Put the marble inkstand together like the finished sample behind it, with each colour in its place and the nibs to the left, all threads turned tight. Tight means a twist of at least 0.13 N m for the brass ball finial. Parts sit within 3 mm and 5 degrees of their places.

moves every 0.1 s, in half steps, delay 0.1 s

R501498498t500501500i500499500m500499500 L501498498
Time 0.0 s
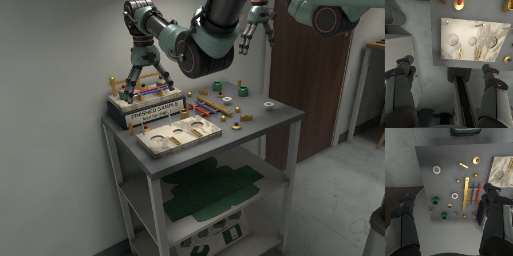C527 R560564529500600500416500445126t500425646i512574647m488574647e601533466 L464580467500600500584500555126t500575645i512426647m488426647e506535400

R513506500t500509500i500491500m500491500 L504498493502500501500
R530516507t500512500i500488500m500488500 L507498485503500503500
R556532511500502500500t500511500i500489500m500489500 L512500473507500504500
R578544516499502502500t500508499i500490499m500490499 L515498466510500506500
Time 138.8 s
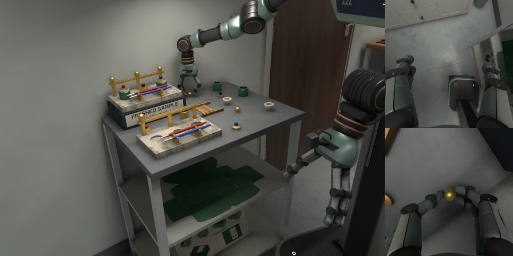C527 R492628585500600500402500520020t500481645i512519646m488518647e560542554 L556605368460591488471500596126t500575645i512426647m488426647e653575396

Rt500499500i500496500m500500499
Ri500496500m500501499
Rt500504499i500498500m500496499
Rt500511496i500495498m500491498
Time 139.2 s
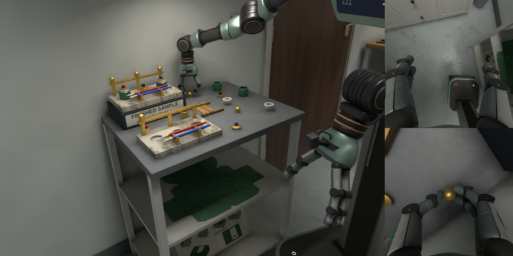C527 R492628585500600500402500520018t500481645i512516647m488516646e560542554 L556605368460591488471500596126t500575645i512426647m488426647e653575396

hold
Rt500511496i500494497m500492497
Rt500511496i500493497m500491497
hold
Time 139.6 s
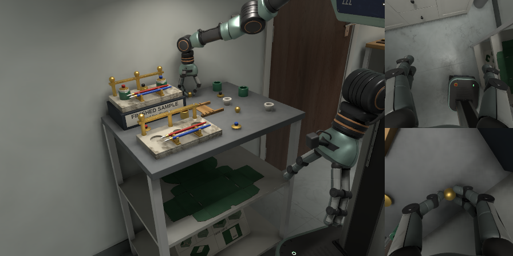C527 R492628585500600500402500520015t500483645i512515646m488515647e560542554 L556605368460591488471500596126t500575645i512426647m488426647e653575396

R504494498
R504478495500496500500
R503460490500490500500
R504450470502472501500
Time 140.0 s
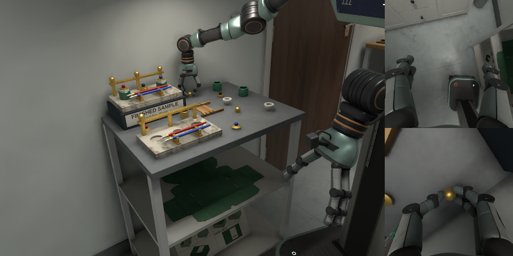C527 R492627585500600500402500519014t500484645i512515646m488514646e561542554 L555605368460591488471500596126t500575645i512426647m488426647e653575396

R510454448500452503500t500511496m500490496
R512462432499438502500t500512495i500491497m500489496
R512466427499432502500t500514494i500490496m500488495
R510470425500430500500t500515494i500489496
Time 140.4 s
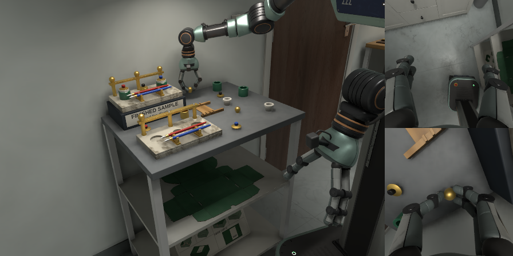C527 R493618576499600500401499490014t500484645i512515646m488514646e571544561 L556605368460591488471500596126t500575645i512426647m488426647e653575396

R510472425500428500500m500488495
R510474425497430500500
R510474425497430500500
R510476425497432500500
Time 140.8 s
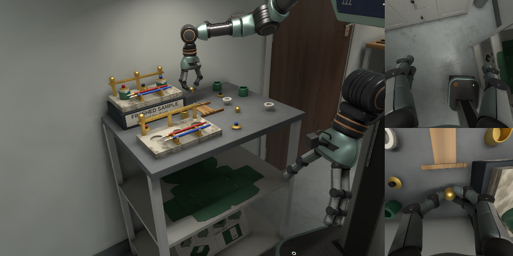C527 R495613561499600500418499443014t500484645i512515646m488514646e575546562 L555605368460591488471500596126t500575645i512426647m488426647e653575396

R509476424499430502500
R506474424499430502500
R503474424498430499500
R501476420498430499500
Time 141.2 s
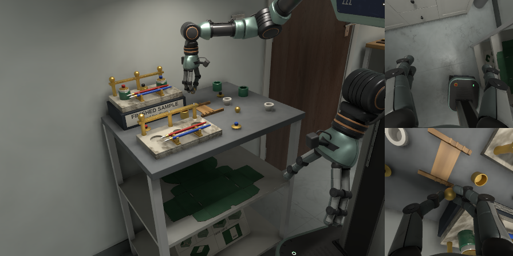C527 R497608546499600498454498411014t500484645i512515646m488514646e576549559 L556605368460591488471500596126t500575645i512426647m488426647e653575396

R501478420497430500500
R502478423499430502500
R503478422500428500500
R503482422498430499500
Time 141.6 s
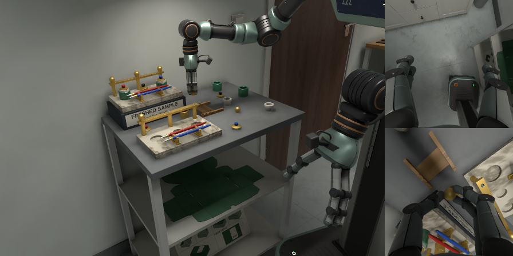C527 R497604531500600497502497400014t500484645i512515646m488514646e574555550 L555605368460591488471500596126t500575645i512426647m488426647e653575396

R500488425498434499500
R500500440498448499500
R502508457500462500500
R502508478500480500500
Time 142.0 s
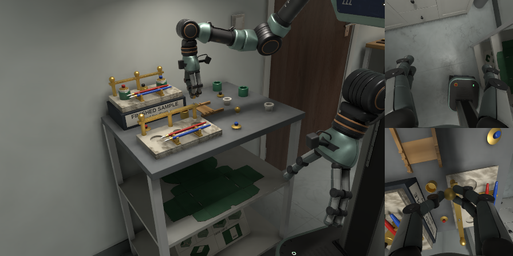C527 R497602516502600496545496411014t500484645i512515646m488514646e571560538 L556605368460591488471500596126t500575645i512426647m488426647e653575396

R504502493499492502500
hold
hold
hold
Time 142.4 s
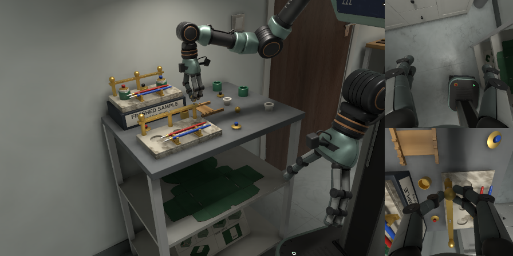C527 R497603513502600496553496416014t500484645i512515646m488514646e571562535 L556605368460591488471500596126t500575645i512426647m488426647e653575396

hold
R500500500
Rt500514495m500487495
hold
hold
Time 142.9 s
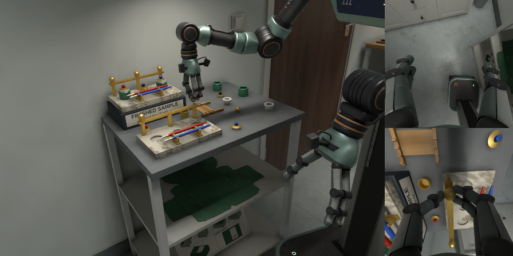C527 R496604513502600496553496415014t500484645i512515646m488514646e571562535 L556605368460591488471500596126t500575645i512426647m488426647e653575396

R504504501
R503508503
R505508504
R506504502
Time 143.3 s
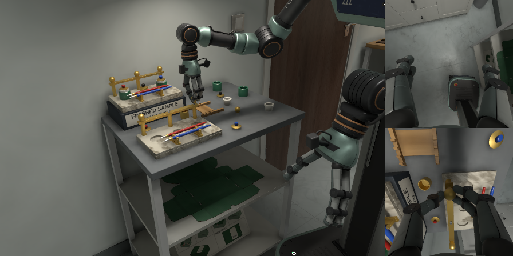C527 R497605514502600496553496415014t500484645i512515646m488514646e571562535 L556605368460591488471500596126t500575645i512426647m488426647e653575396

R503502503
R500500500
R498500499
R501500496
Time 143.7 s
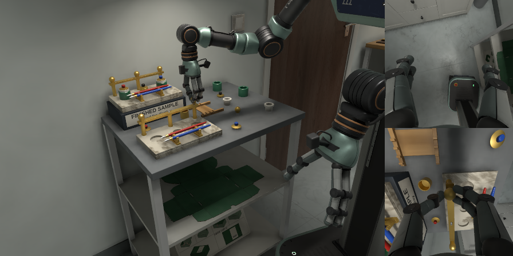C527 R497606514502600496553496415014t500484645i512515646m488514646e571562535 L556605368460591488471500596126t500575645i512426647m488426647e653575396

R503498497
R505496497
R506500500
R504502501
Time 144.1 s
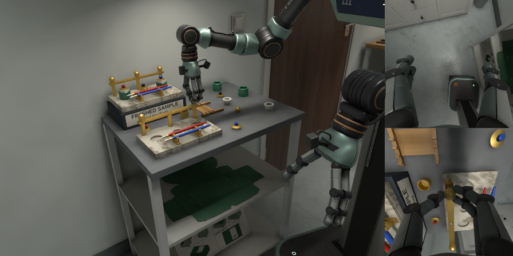C527 R497606514502600496553496415013t500484645i512515646m488514646e572562535 L555605368460591488471500596126t500575645i512426647m488426647e653575396

hold
hold
hold
R504502501501544498500
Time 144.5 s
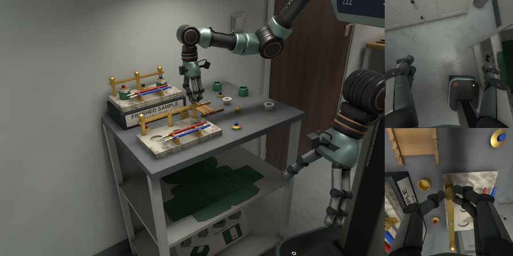C527 R497606514502600496553496415013t500484645i512515646m488514646e572562535 L556605368460591488471500596126t500575645i512426647m488426647e653575396

R504502501501588498500
R506502502500614500500
R506502502500614500500
R506502502500616500500
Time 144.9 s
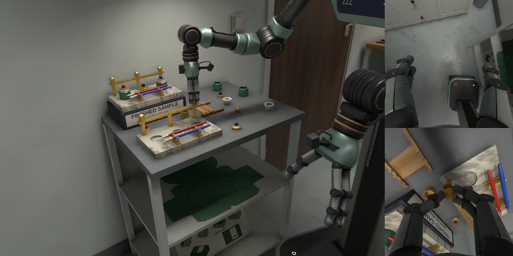C527 R497606514500600496509496400013t500484645i512515646m488514646e573562536 L556605368460591488471500596126t500575645i512426647m488426647e653575396

R506502502500616500500
R504502501500614500500
R504502501500612500500
R504502501500614500500
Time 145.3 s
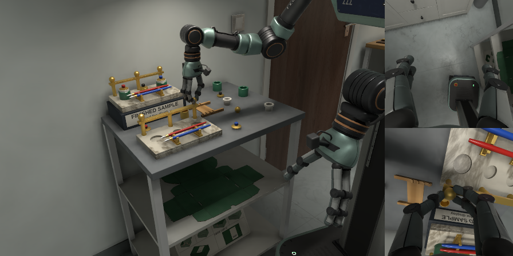C527 R497606514497600498428496431013t500484645i512515646m488514646e574563536 L556605368460591488471500596126t500575645i512426647m488426647e653575396

R504502501499616502500
R504502501500614500500
R504502501500614500500
R504502501500616500500
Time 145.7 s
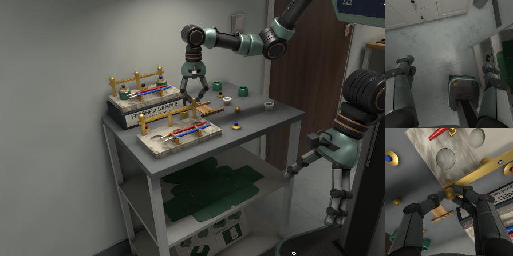C527 R498606514496600500400496492013t500484645i512515646m488514646e575564535 L556605368460591488471500596126t500575645i512426647m488426647e653575396

R504502501500614500500
R503502500500616500500
R503502500500614500500
R503502500500616500500
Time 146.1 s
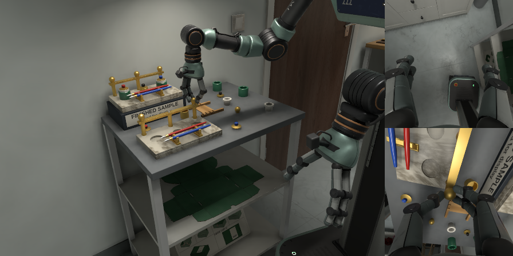C527 R498606513497600502425496566013t500484645i512515646m488514646e574564533 L556605368460591488471500596126t500575645i512426647m488426647e653575396

R502502501501616498500
R502502501501616498500
R502502501501616498500
R503502503500614500500
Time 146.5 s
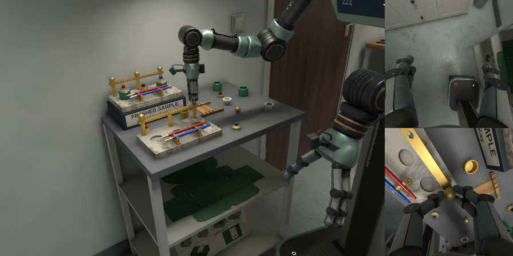C527 R497606513500600504505496600013t500484645i512515646m488514646e573564531 L556605368460591488471500596126t500575645i512426647m488426647e653575396

R503502503500612500500
R503502503501612498500
R503502503501608498500t500510496i500492497m500490496
R503502503501574498500t500503499i500497499m500497499
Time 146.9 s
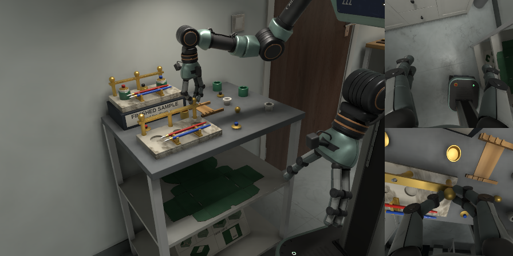C527 R497606513503600502574496568013t500484645i512515646m488513646e571563531 L556605368460591488471500596126t500575645i512426647m488426647e653575396

R504502501501536498500t500499500i500501500m500501500
Rt500498500i500502500m500502500
Rt500497500i500504500m500504500
Rt500497500i500505500m500505500
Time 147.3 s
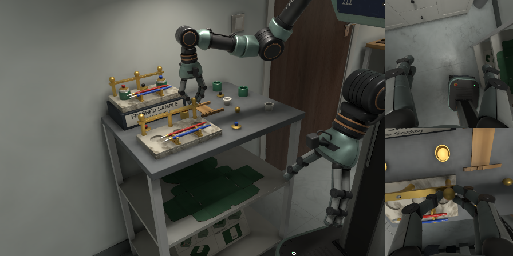C527 R497607513504600502588496548018t500481646i512517646m488515646e571563531 L556605368460591488471500596126t500575645i512426647m488426647e653575396

Rt500495499i500506500m500507500
Rt500496500i500504500
Rt500498500
R503498500499476502500
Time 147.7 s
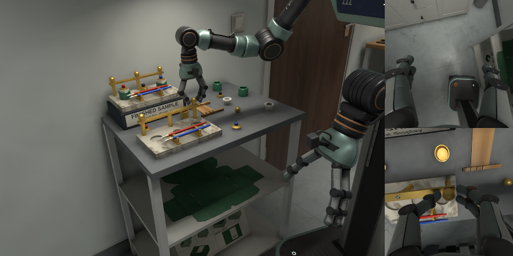C527 R497607513504600502588495548028t500476645i512522646m488521646e571563531 L556605368460591488471500596126t500575645i512426647m488426647e653575396

R503498500499432502500
R504498501499396502500
R506498500499382502500
R506498500500380500500
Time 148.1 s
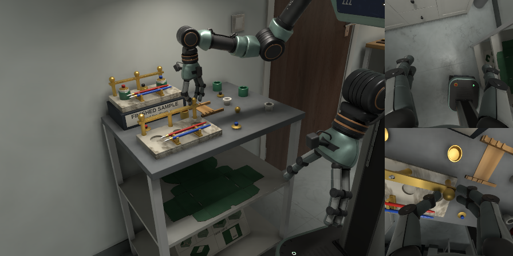C527 R497607513502600503554497584029t500476645i512522646m488522646e572563531 L556605368460591488471500596126t500575645i512426647m488426647e653575396

R504498501500380500500
R503498500500382500500
R504498501497380500500
R504498501497380500500
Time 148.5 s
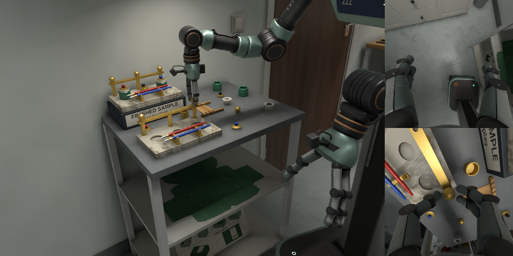C527 R498607513499600503474496596029t500476645i512522646m488522646e573564531 L556605368460591488471500596126t500575645i512426647m488426647e653575396

R503496503498380499500
R502496504500382500500
R500496503500380500500
R502498501500382500500
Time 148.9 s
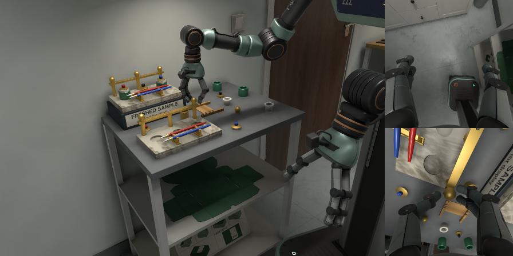C527 R498607514498600501411498545029t500476645i512522646m488522646e574564534 L556605368460591488471500596126t500575645i512426647m488426647e653575396

R502498501500380500500
R502498501498380499500
R502498501500380497500
R502498501501382498500
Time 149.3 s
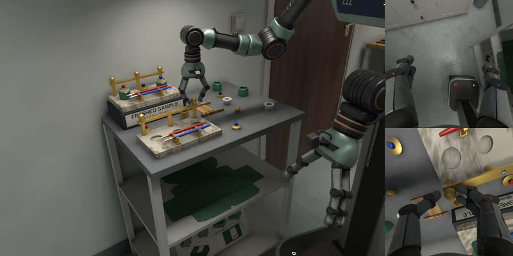C527 R498607514498600499403498474029t500476645i512522646m488522646e574563535 L556605368460591488471500596126t500575645i512426647m488426647e653575396

R500498500500384500500
R500498500500382500500
R500496500500380500500
R501498498502382501500
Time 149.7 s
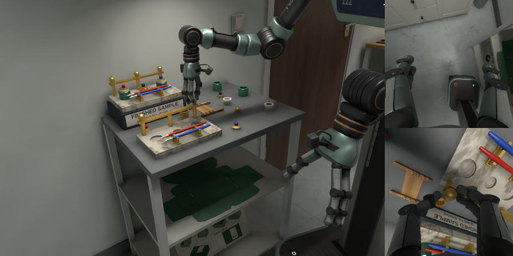C527 R497607514500600499464499407029t500476645i512522646m488522646e573563535 L556605368460591488471500596126t500575645i512426647m488426647e653575396

R501498498502382501500
R501498498500382500500
R500496500500382500500
R501498498502382501500t500505500i500496500m500496500
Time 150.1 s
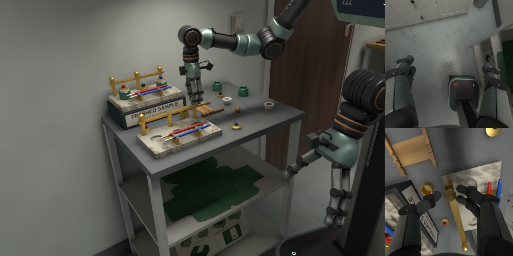C527 R497607514500600499535499406029t500476645i512522646m488522646e573563534 L556605368460591488471500596126t500575645i512426647m488426647e653575396

R501498498502382501500
R503498497502380501500t500505500i500496500
R501496496500378500500t500505500i500496500m500496500
R503496497500408500500t500505500i500496500m500496500
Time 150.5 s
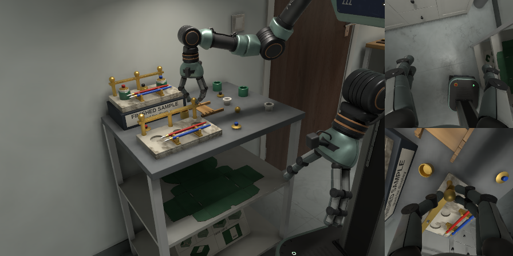C527 R497607514500600500596500473021t500481645i512519646m488519646e572563534 L556605368460591488471500596126t500575645i512426647m488426647e653575396

R501498498500456500500t500499500i500496500m500496500
R503498500499514502500t500499499i500496500m500501500
R504498501499570502500i500496500
R503498503500604500500t500506498i500499499m500498499
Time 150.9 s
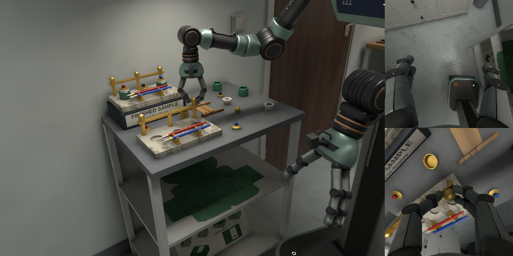C527 R497607513500600500600500491018t500481646i512515646m488517647e572563533 L556605368460591488471500596126t500575645i512426647m488426647e653575396

R502498501500614500500t500512497i500495498m500492498
R502498501500620500500t500517494i500491496m500487496
R503498500500620500500t500511496i500493497m500490497
R503498500500616500500t500511495i500491496m500488496
